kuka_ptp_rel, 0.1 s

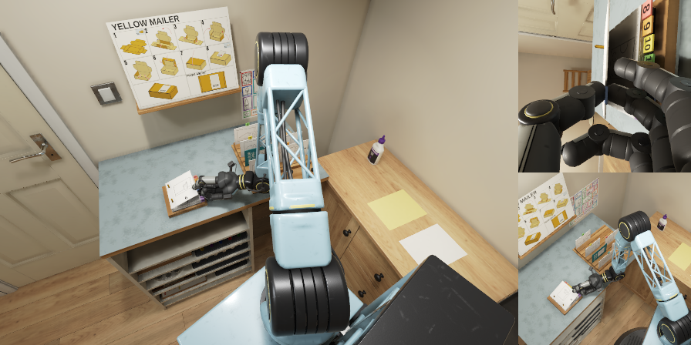R joints 35 58 4 125 102 70 -11, 642 -50 87, 66 70 -29, -9 -31 -95, 0, tips 0 -10 175, 30 19 178, 0 10 175, -30 -25 119. Torso joints 618. Camera 1 154 906, 51 -41 -76, -63 -78 0

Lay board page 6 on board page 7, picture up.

GRIP(30.3)
SET_thumb({thumb_x 0.0, thumb_y -5.4, thumb_z 0.1})
SET_middle({middle_x 0.0, middle_y 0.7, middle_z -1.2})
